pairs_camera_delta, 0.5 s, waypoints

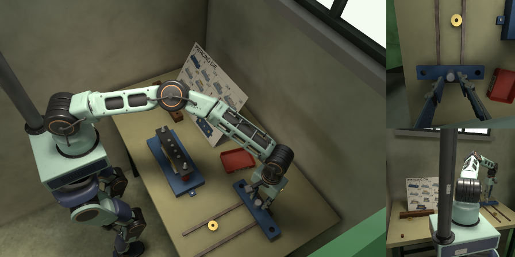R 239 256 1066, -2 60 80, -69 -59 42, 40. Base. Camera 1099, 2 -60 -80

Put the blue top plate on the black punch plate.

position x=+0 y=+22 z=+29 rotation rx=+0.0 ry=+0.1 rz=+0.0
